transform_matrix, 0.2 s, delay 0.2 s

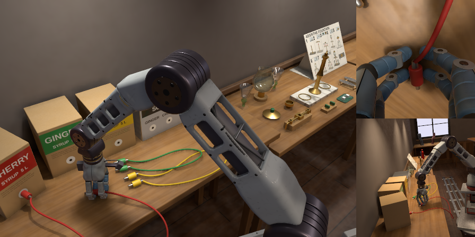R 709 -418 897, 3 -1 -100, 27 96 0, 9, tips 18 -12 146, 18 13 147, -18 18 147, -18 -17 147. Base. Camera 659 304 1682, -24 -77 -58, -95 30 0
matrix: -0.962 0.272 0.025 0.709 0.272 0.962 -0.006 -0.418 -0.026 0.001 -1.000 0.897; gripper: 0.009; thumb: 0.018 -0.012 0.146; index: 0.018 0.013 0.147; middle: -0.018 0.018 0.147; ring: -0.018 -0.017 0.147
base: 0.000 0.000 0.000

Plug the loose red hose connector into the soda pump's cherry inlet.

matrix: -0.962 0.272 0.025 0.709 0.271 0.962 -0.006 -0.418 -0.026 0.001 -1.000 0.897; gripper: 0.000; thumb: 0.018 -0.004 0.146; index: 0.018 0.004 0.147; middle: -0.018 0.019 0.146; ring: -0.018 -0.018 0.147
